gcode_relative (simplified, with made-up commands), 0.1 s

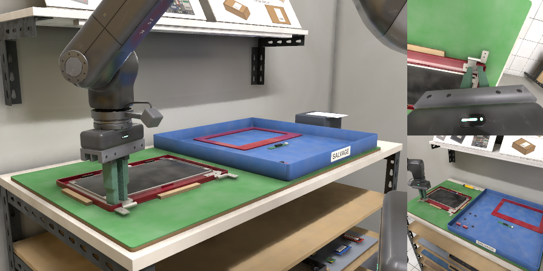R 591 10 829, 0 0 -100, 5 100 0, 13. Base. Camera 179 532 1064, 42 -89 -20, -91 -42 0

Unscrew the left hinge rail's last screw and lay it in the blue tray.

G91 G1 X0.4 Y0.0 Z2.6 A0.1 B-0.2 C-11.5 S12.9
